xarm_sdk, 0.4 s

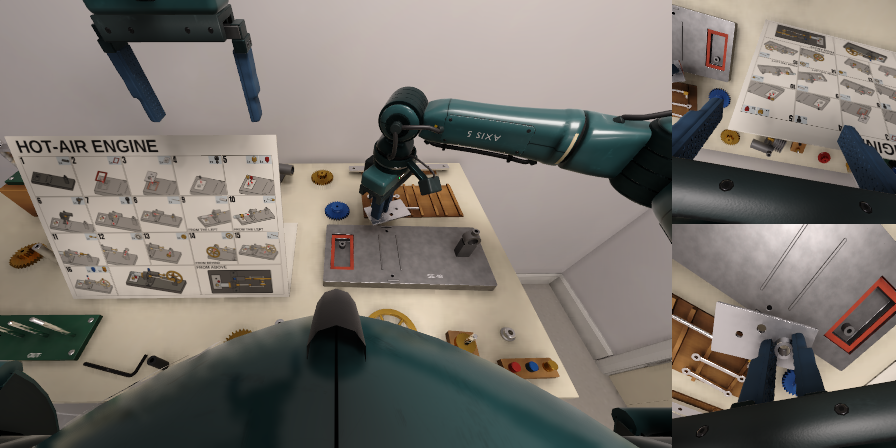R 475 -92 89, 2 3 -100, -75 66 0, 17. L 409 158 335, 0 0 -100, 0 100 0, 110. Base. Head 0 50. Camera 106 0 482, 64 0 -77, 0 -100 0
right.set_servo_cartesian([475.2, -92.2, 88.5, 179.9, 2.3, -131.2])
right.set_gripper_position(130)
left.set_servo_cartesian([409.5, 158.5, 335.0, -179.9, 0.0, -179.9])
left.set_gripper_position(850)
base.move(0.0, 0.0, 0.0)
head.move(0.1, 50.1)

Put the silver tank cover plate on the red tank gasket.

right.set_servo_cartesian([429.0, -44.5, 79.9, 181.8, 2.5, -97.3])
right.set_gripper_position(3)
base.move(-0.2, 0.0, 0.0)
